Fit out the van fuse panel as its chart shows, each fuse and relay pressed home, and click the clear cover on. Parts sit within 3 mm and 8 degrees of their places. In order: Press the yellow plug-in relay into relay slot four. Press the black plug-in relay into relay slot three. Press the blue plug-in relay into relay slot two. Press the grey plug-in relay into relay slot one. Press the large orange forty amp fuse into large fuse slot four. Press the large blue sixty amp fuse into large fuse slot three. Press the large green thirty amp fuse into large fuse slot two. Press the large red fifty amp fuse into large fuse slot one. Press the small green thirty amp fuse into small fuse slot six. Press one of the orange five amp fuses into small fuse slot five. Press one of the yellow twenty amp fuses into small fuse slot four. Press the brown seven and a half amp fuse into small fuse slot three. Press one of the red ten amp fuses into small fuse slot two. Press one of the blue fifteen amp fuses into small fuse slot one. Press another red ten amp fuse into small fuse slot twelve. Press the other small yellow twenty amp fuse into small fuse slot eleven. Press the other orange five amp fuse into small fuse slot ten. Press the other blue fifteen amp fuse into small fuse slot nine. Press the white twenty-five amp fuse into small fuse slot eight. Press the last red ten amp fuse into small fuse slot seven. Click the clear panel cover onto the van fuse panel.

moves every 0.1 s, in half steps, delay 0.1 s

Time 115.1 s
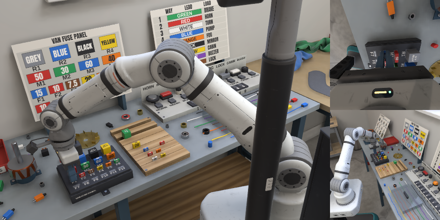C530 R417669442500600500448500586007e500571427

R500500500
hold
hold
R500490500
R500472500
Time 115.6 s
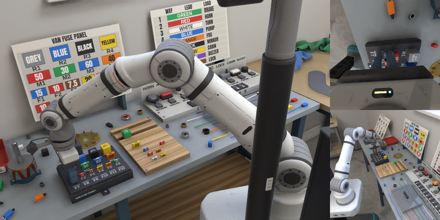C530 R417668442500600500448500586018e500571427

R510458508
R529456521
R554464539
R576472555
R591480567
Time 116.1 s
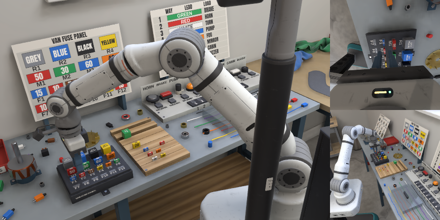C530 R427659449499600500448500586018e509563429

R596488570
R597492569
R597496569
R595500568
R595504568
